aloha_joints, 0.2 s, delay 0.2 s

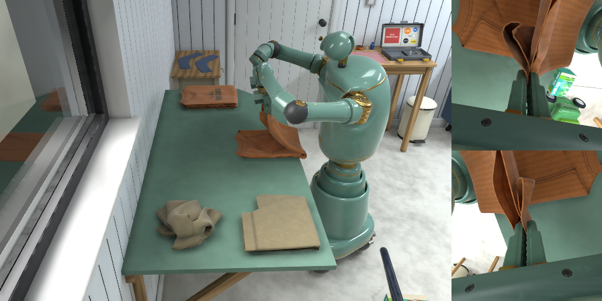R joints 115 25 -86 99 156 -125 29, 452 -82 216, -18 -1 -98, 98 2 -18, 3. L joints 112 27 -82 100 158 -129 33, 450 94 219, -18 0 -98, -98 -1 18, 4. Torso joints 235. Base. Camera 693 1639 1039, -2 -83 -55, -100 3 0
[1.962, 0.477, -1.434, 1.747, 2.749, -2.251, 0.581, 0.03, 2.011, 0.436, -1.507, 1.720, 2.725, -2.175, 0.503, 0.03, 0.235, 0.000, 0.000, 0.000]

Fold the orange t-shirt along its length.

[1.866, 0.439, -1.449, 1.607, 2.704, -2.270, 0.482, 0.00, 1.913, 0.390, -1.524, 1.577, 2.686, -2.191, 0.408, 0.00, 0.235, 0.000, 0.000, 0.000]
